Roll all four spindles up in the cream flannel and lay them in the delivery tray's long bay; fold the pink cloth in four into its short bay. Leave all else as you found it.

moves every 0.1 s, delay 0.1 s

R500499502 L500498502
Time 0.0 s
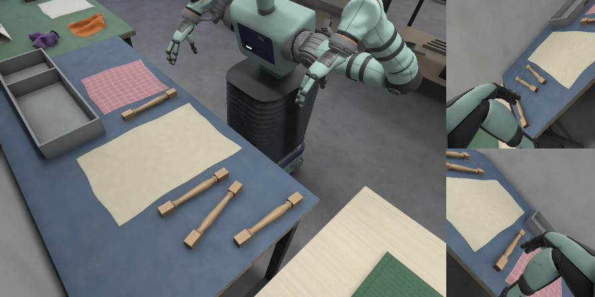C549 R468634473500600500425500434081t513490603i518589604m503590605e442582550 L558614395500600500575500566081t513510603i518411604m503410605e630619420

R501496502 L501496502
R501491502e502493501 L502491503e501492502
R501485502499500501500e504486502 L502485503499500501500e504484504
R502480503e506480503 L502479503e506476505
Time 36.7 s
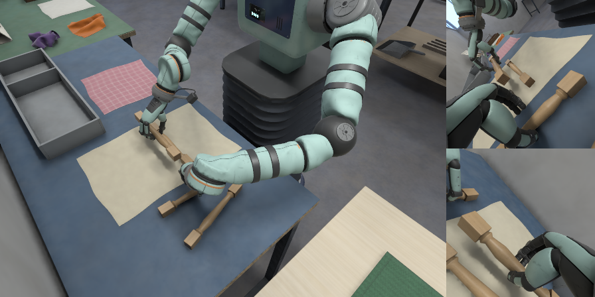C549 R453653395499600501422500437015t512526604i517554605m503553605e461630481 L482661355500600501560501420038t512486604i517436606m504436605e563613358

hold
hold
hold
hold
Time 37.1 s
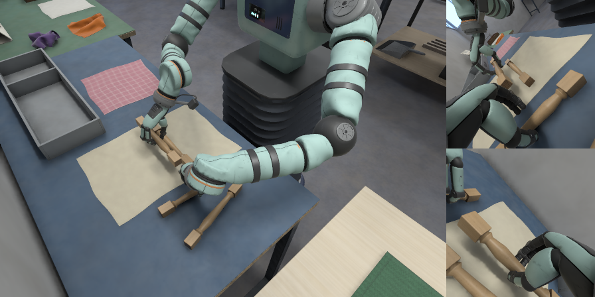C549 R453654394500600500422500437015t512526604i517554605m503553605e460629481 L482660355500600500560500420038t512486604i517436606m504436605e563613358

hold
L499498502
R500498503 L499498503
hold
hold
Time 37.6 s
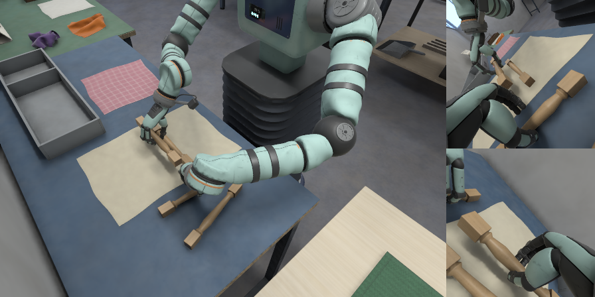C549 R453654394500600500422500437015t512526604i517554605m503553605e460629481 L482660356500600500560500420038t512486604i517436606m504436605e562613358

R500499501
hold
R500502501 L500502502
R501508502 L499508503
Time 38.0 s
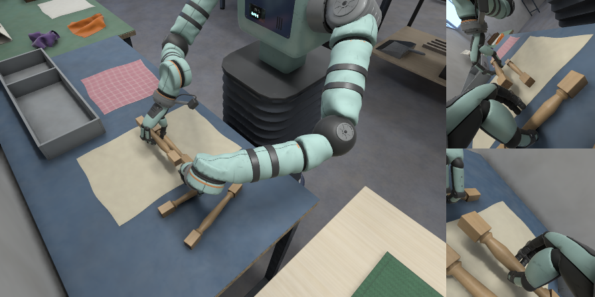C549 R453655394500600500422500437015t512526604i517554605m503553605e460629481 L482661356500600500560500420038t512486604i517436606m504436605e562614358

R501514502 L499512503499501500500
R500519501 L500513502
R500520502 L500510502t501494500i500506500m500505500
R500516502 Lt501488500i500512500m500511500
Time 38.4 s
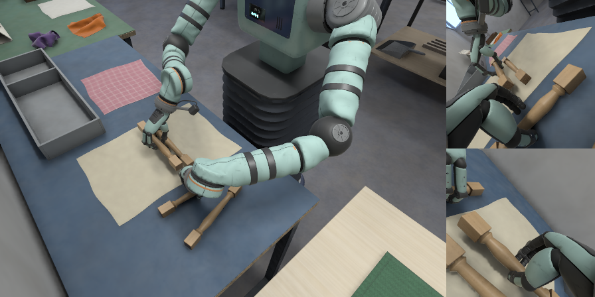C549 R453662394500600500422500437015t512526604i517554605m503553605e461631483 L481666356500600500560500420037t512486604i517436606m504436605e561616360

R500510501t501507499i500495499m500498500 L500499501500500500500t500488500i500513500m500511500
R501503501t501500500i500499500m500499500 Lt500490500i500507499m500510500
Rt500499500i500501500m500501500 Lt500497500i500505499m500505500
Rt500499500i500502500m500502500 Lt500499499m500499500
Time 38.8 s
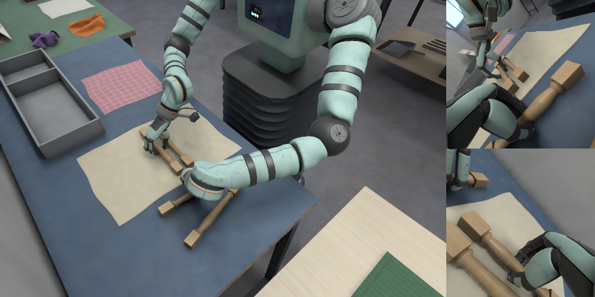C549 R453667394500600500423500437017t512525604i517554605m503554605e462631483 L481667356500600500560500420016t513476605i518446606m503447605e561616360

Rt500499500i500503500m500503500 Lt501493497i500508498m500501499
Ri500502500 Lt501486495i500511497m500503498
Lt502484495i499511496m500505498
Rt500498500m500501500 L501498502i499511496
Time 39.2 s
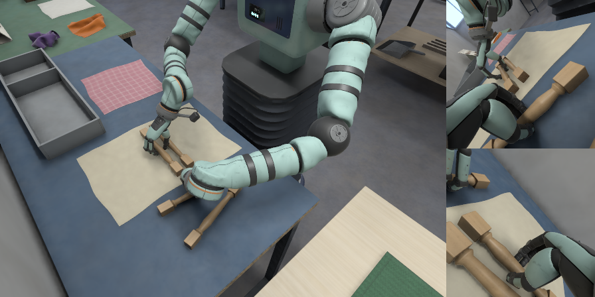C549 R453667394500600500423500437021t512524604i517557605m503557605e462631483 L481667356500600500560500420015t512475604i518448605m503447605e561616360

R500495501
R500487501t501497500m500501500
R500476505i501501500e495496499 L500494501
R500466512e494497503 L500486501
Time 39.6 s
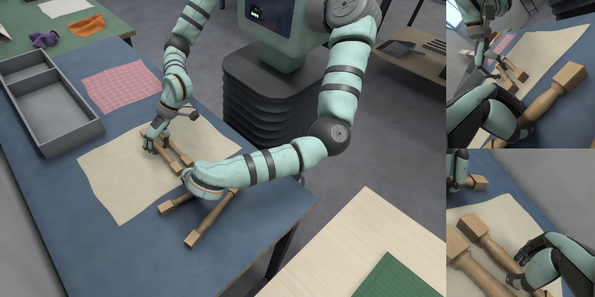C549 R453663394500600500423500437023t512522604i517557605m503557605e461631483 L481667356500600500560500420014t512475604i517449605m503448605e561616360

R498469525e495503513 L500474503500498500500
R496484541e495510530 L499462506500495500500
R496495552t500495500i500505500m500505500e496513542 L496465510500491500500
R495499555e497511546 L494480514500486500500
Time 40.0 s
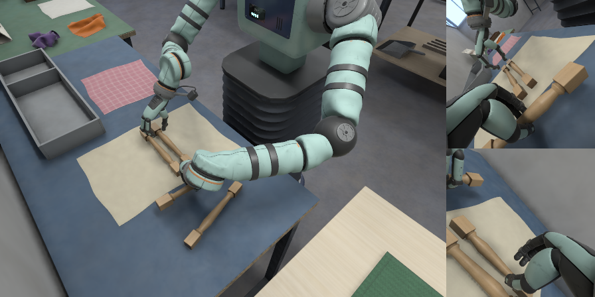C549 R451653407500600499423499437025t513520604i518558605m503558605e459634495 L481655358500600500564500423014t512475604i517449605m503448605e564611357

R495500554t500496500e497508548 L493492516500482500500
R495500554 L493497516501481500500
R495500554 L493498515501482500500
R495500553 L493497515500482500500
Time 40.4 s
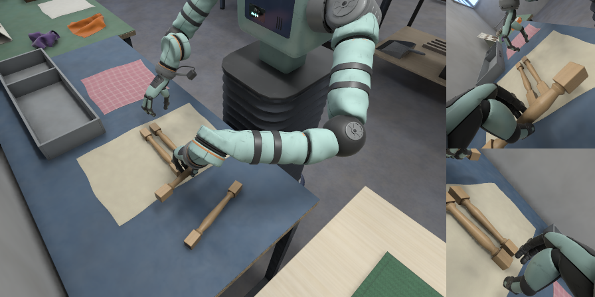C549 R449653431500600499423499437034t513516604i518563605m503563605e458637518 L477652364500600500582500443014t512475604i517449605m503448605e567612357

R495500553 L494496516500481500500e502506503
R496500552 L494496516500481500500
R497499543 L493497516500482500500
R497499530 L493497516500482501500
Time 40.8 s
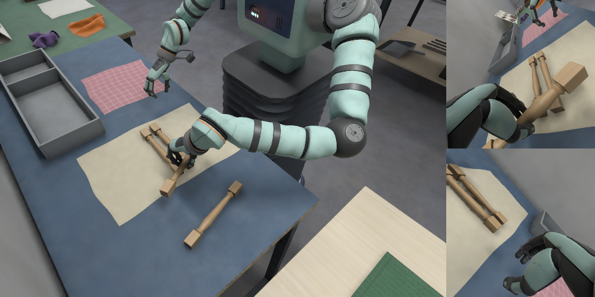C549 R447653453500600499423499437034t513516604i518563605m503563605e460632541 L474651371501600500595499469014t512475604i517449605m503448605e567614358

R498500517 L493497515500481501500
R500499507 L494497515500481500500
L494496515500482500500
R501499500 L493496515500482500500
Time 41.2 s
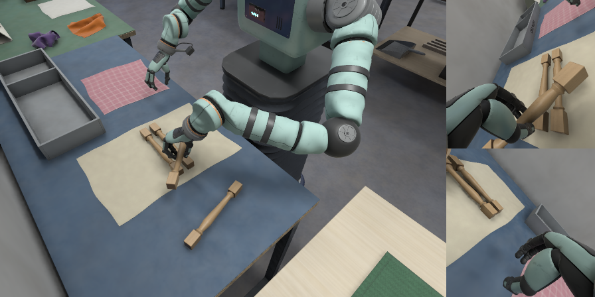C549 R446653459500600500422500437034t513516604i518563605m503563605e461630546 L471650377500600500600500497014t512475604i517449605m503448605e564617360

L493497515500481500500
L494497516500481500500
L494496516500482500500
L494496516500482500500
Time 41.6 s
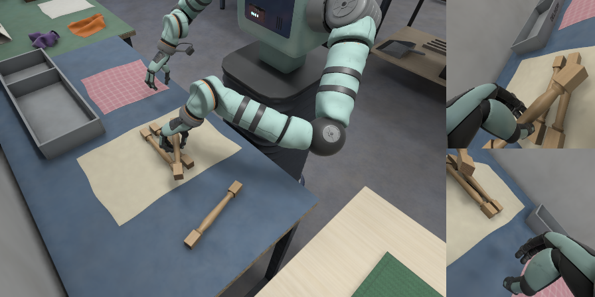C549 R446653459500600500422500437034t513516604i518563605m503563605e461630546 L467650384501600500597499525014t512475604i517449605m503448605e557620365

L493497515500481500500e481511519
L493497515500481500500e480512521
L493498517500482500500
L492501520500484500500
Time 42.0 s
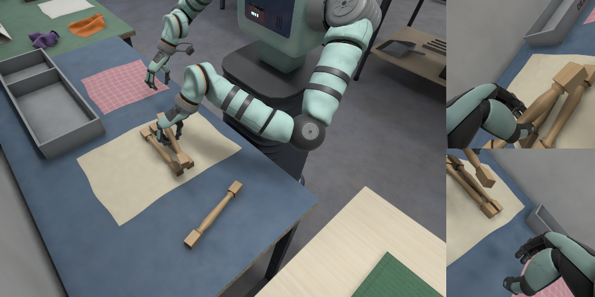C549 R446654459500600500422500437034t513516604i518563605m503563605e461630546 L464649391501600500586499552014t513475604i517449605m503448605e548625373

L491504521500489501500
L492506519500495501500
L496505512
L499502505
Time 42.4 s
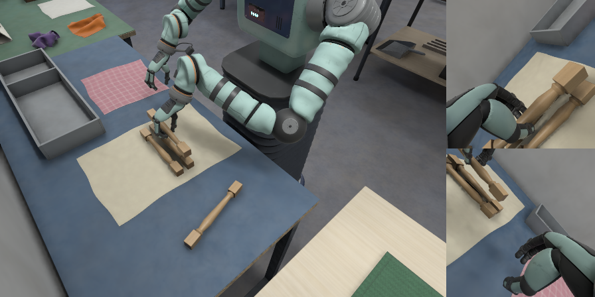C549 R446653459500600500422500437034t513516604i518563605m503563605e460630546 L460651399500600500578500563014t513475604i517449605m503448605e542628381

L501499501500500500500
hold
hold
hold
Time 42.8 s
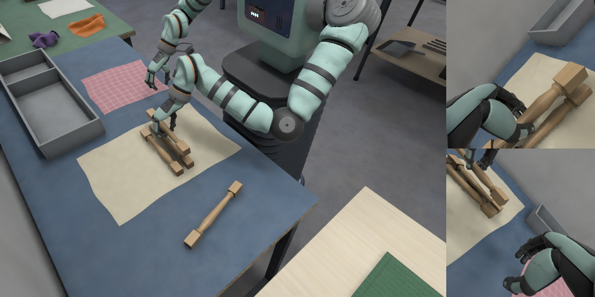C549 R446653459500600500422500437034t513516604i518563605m503563605e461630546 L459652400500600500578500563014t513475604i517449605m503448605e542628381

hold
R502498499 L502499499
hold
L502498499
hold
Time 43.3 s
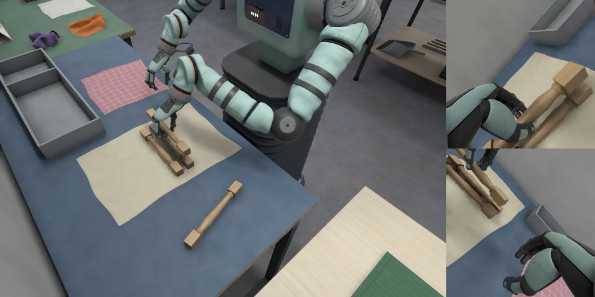C549 R446653459500600500422500437034t513516604i518563605m503563605e460630546 L460652399500600500578500563014t513475604i517449605m503448605e542628381

hold
L502503501
L502508501
L502512500
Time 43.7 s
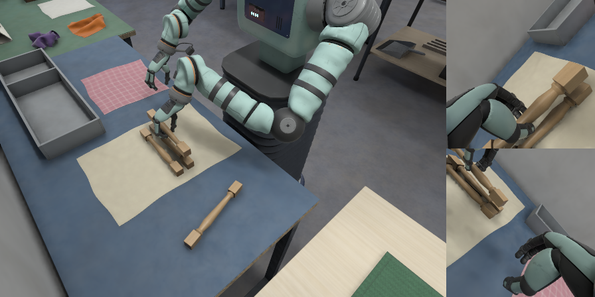C549 R446653459500600500422500437034t513516604i518563605m503563605e460630546 L460655400500600500578500563014t513475604i517449605m503448605e543628381

L501514500
L502513501
L502510501t502488497i500508498m500503499
Lt501496499i500503499m500501499
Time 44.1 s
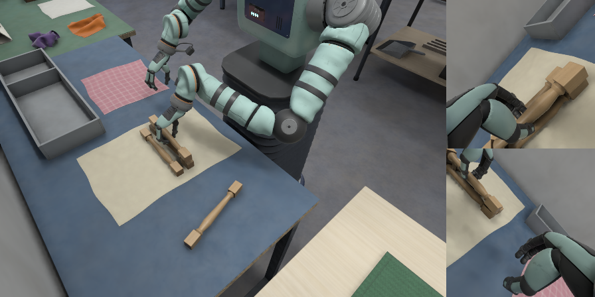C549 R446653459500600500422500437034t513516604i518563605m503563605e460630546 L460660400500600500578500563014t513475604i518449605m503448605e544630382

L501500500t500501500i500499500m500499500e499497497
Lt500501500i500499500m500499500
R501499500 Lt500502500i500498500m500498500
Lt500502500i500498500m500497500
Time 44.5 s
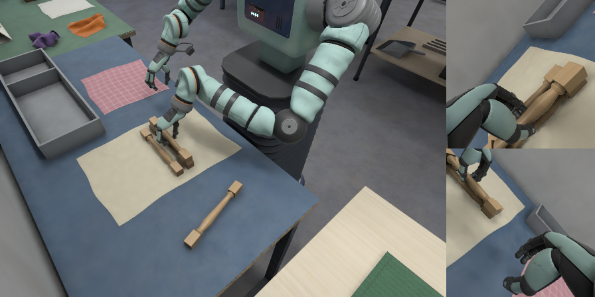C549 R446653459500600500422500437034t513516604i518563605m503563605e460630546 L460661400500600500578500563018t513477604i518446606m503446605e544629381

Lt500503500i500497500m500497500
Lt500502500i500497500m500497500
Lt500501500i500497500
hold
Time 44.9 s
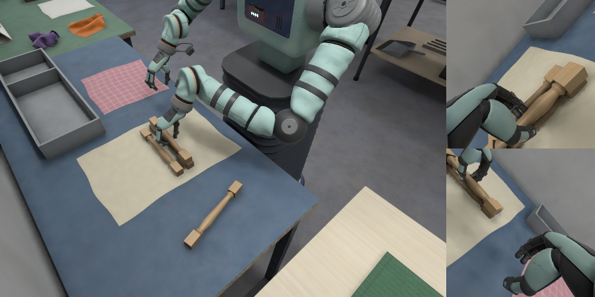C549 R446654459500600500422500437034t513516604i518563605m503563605e461630546 L460661400500600500578500563024t512479604i518443606m503443605e544629381

L501497500
L501490500
L502483499500501500500m500499501
L506479492500506500500
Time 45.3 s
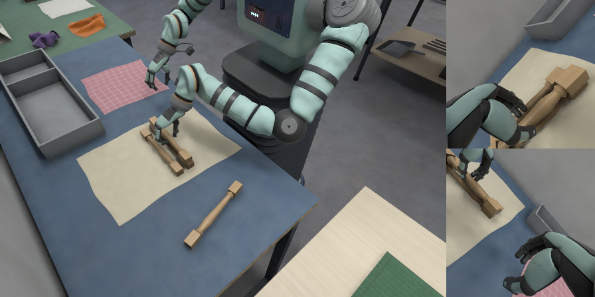C549 R446654459500600500422500437034t513516604i518563605m503563605e460630546 L460657400500600500578500563025t512479604i518442606m503442605e544628381

L511478484500511500500
L515486478500514500500
L517495475500517500500t500503501i500497500m500498500
L517499473500518501500t500506501i500493500m500494500
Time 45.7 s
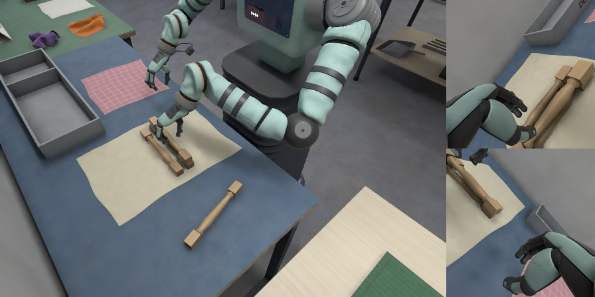C549 R446654459500600500422500437034t513516604i518563605m503563605e461630546 L466651391500600500589500545026t512480604i518442606m503441606e553624370

L517500474500518500500t500506500
L517500474500518500500
L516500474500519500500
L516500474500519500500
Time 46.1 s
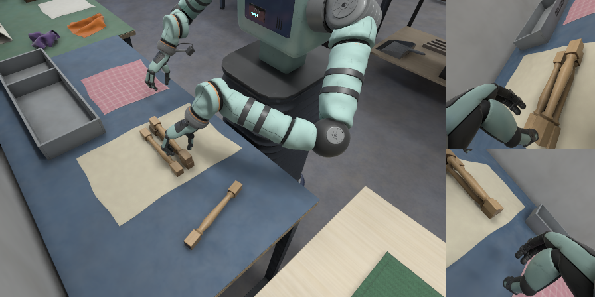C549 R446653459500600500422500437034t513516604i518563605m503563605e461630546 L473652379500600500598500518037t512486604i518435606m503436606e566618361

L517500474500518500500
L517501474500518500500
L516500473500518500500
L516500474500518500500
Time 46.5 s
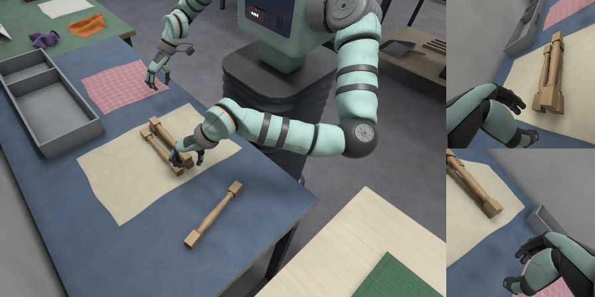C549 R446653459500600500422500437034t513516604i518563605m503563605e461630546 L480653367500600500599500490038t512486604i518435606m503436606e575612355

L516500474500519500500
L516500474500519500500
L516500475500518500500
L517500474499518499500
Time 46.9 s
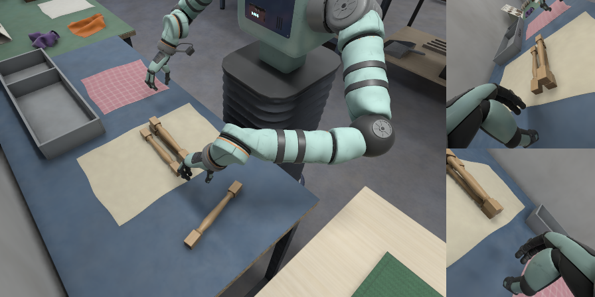C549 R446653459500600500422500437034t513516604i518563605m503563605e461630546 L488653354500600500591500459038t512486604i518435606m503436606e580608353

L517501474499518500500
L517506474500516500500
L517512474500512499500
L513514480499507500500
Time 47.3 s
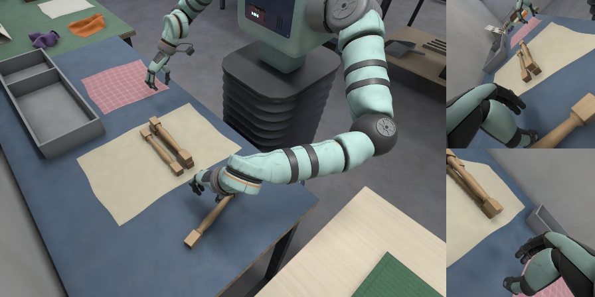C549 R446653459500600500422500437034t513516604i518563605m503563605e461630546 L494657343500600501581501442038t512486604i518435606m503436606e579608353

L508512488499502500500
L505506494
hold
hold
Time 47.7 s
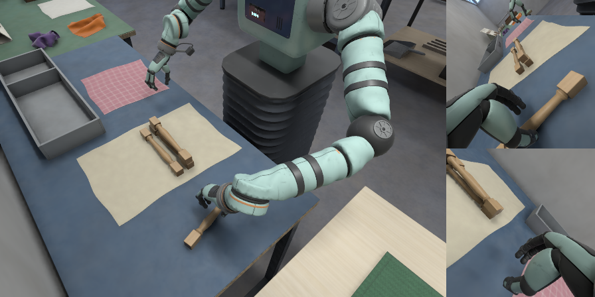C549 R446653459500600500422500437034t513516604i518563605m503563605e461630546 L496660339500600500580500440038t512486604i518435606m503436606e579609354

hold
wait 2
L499498502
hold
hold
